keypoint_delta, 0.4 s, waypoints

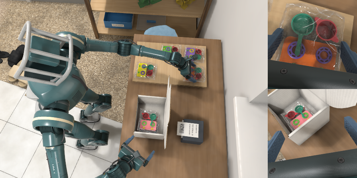R 1 1115 190, 50 58 65, 80 -1 -60, 110. L 330 1283 661, 65 76 -6, -9 -1 -100, 100. Base. Camera 1319, -3 92 40, 100 3 0

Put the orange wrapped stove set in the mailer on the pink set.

R500500500 L499483500500500510500500490 B500500500
